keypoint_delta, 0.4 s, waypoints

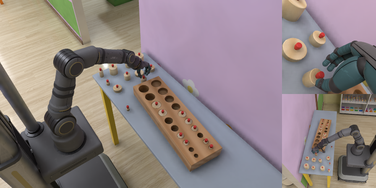R -21 880 950, 0 100 0, 75 0 66, 25, tips 12 21 105, 20 59 105, 5 58 105. Base. Camera 939, -3 74 68, 100 4 0

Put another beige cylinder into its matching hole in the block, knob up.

R500512499510500512490500492t500508500i500494500m500492500 B500500500
